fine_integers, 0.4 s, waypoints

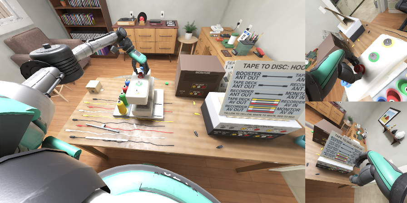R 315 -399 544, 14 0 -99, 99 0 14, 44, tips 16 17 125, 24 76 125, 6 76 125, -10 40 66, -21 39 59. L 580 291 262, -1 2 -100, -5 100 2, 30, tips 16 -24 124, 24 -69 126, 6 -68 125, -10 -40 62, -21 -40 56. Base. Head 20 48. Camera 94 26 643, 59 23 -77, 34 -94 -2
31492,-39852,54393,21427,21512,1458,4358,1553,1749,12451,2423,7618,12522,646,7595,12471,-1017,4038,6612,-2107,3908,5927,58034,29062,26190,709,-31344,-294,2982,1611,-2410,12418,2393,-6936,12600,565,-6849,12519,-1004,-3976,6209,-2110,-3961,5592,0,0,0,3493,8380

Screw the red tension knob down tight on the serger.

31425,-39793,54429,21420,21504,1455,4402,1554,1729,12451,2422,7625,12521,643,7552,12468,-1030,4050,6540,-2057,3890,5914,58027,29031,26222,11924,-29036,-159,3015,1592,-2411,12387,2393,-6914,12500,665,-6949,12519,-1016,-4007,6580,-2133,-3954,5884,-19,9,1,3490,8379
